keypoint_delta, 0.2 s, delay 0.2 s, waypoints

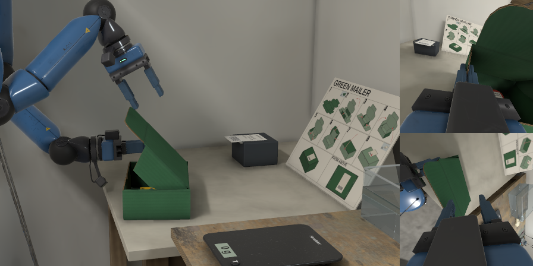R -127 260 1458, 47 88 6, 88 -47 -5, 59. L -131 408 1561, 99 -3 11, 11 -7 -99, 7. Base. Camera 1379, 0 23 97, 100 0 0

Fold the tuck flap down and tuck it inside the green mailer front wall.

R488532506488503483491509496 L500500501500501506502500493 B500500500
